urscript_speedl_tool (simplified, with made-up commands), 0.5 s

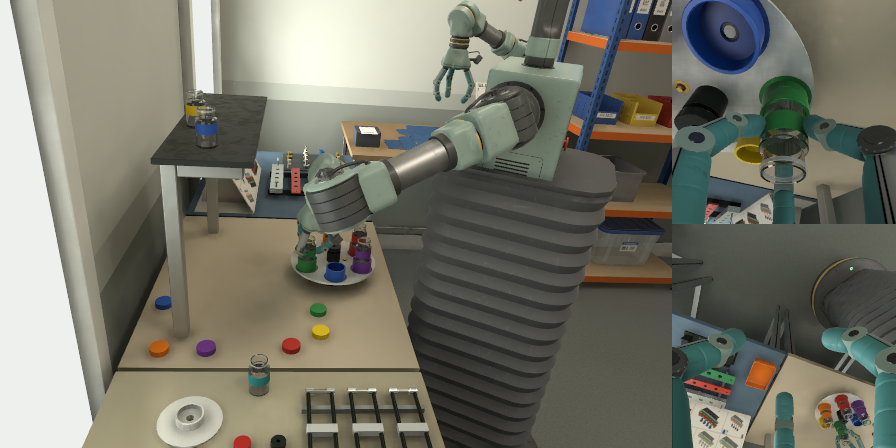R 392 317 1622, 0 100 0, -4 0 -100, 73, tips 0 -44 146, 39 22 146, -38 22 146. L -24 619 1108, -16 95 27, -45 17 -87, 35, tips 0 26 146, 22 -13 146, -21 -12 146. Base. Camera 1539, 3 44 90, 100 -7 0

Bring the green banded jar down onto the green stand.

right: speedl(in_tool([0.000, 0.000, 0.000, 0.00, 0.00, 0.00]), a=5)
right: rq_move(124)
right: set_thumb([0.000, 0.000, 0.000])
right: set_index([0.000, 0.000, 0.000])
right: set_middle([0.000, 0.000, 0.000])
left: speedl(in_tool([-0.002, -0.002, -0.003, 0.00, 0.00, 0.00]), a=5)
left: rq_move(187)
left: set_thumb([0.000, 0.025, 0.008])
left: set_index([0.030, -0.017, 0.012])
left: set_middle([-0.026, -0.016, 0.009])
set_base([0.000, 0.000, 0.000])
